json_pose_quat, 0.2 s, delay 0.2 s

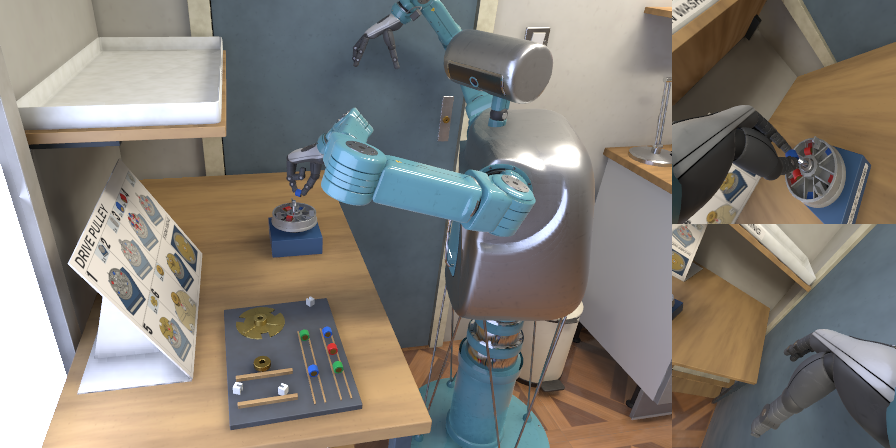R 418 -366 383, 0 0 -100, 100 0 0, 96, tips 15 -12 123, 21 106 124, 4 106 125. L 532 53 159, 16 -2 -99, -98 13 -16, 2, tips 15 -35 124, 16 -59 125, 7 -45 62. Base. Camera 215 1153 694, 17 -86 -48, -98 -21 2
{"right": {"position": [0.418, -0.366, 0.383], "rotation": [0.000, -0.707, -0.707, 0.000], "gripper": 0.096, "thumb": [0.015, -0.012, 0.123], "index": [0.021, 0.106, 0.124], "middle": [0.004, 0.106, 0.125]}, "left": {"position": [0.532, 0.053, 0.159], "rotation": [0.056, -0.656, 0.750, -0.059], "gripper": 0.002, "thumb": [0.015, -0.035, 0.124], "index": [0.016, -0.059, 0.125], "middle": [0.007, -0.045, 0.062]}, "base": [0.000, 0.000, 0.000]}

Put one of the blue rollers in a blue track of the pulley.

{"left": {"position": [0.541, 0.027, 0.119], "rotation": [0.057, -0.658, 0.748, -0.065], "gripper": 0.000, "thumb": [0.017, -0.048, 0.120], "index": [0.018, -0.046, 0.120]}}
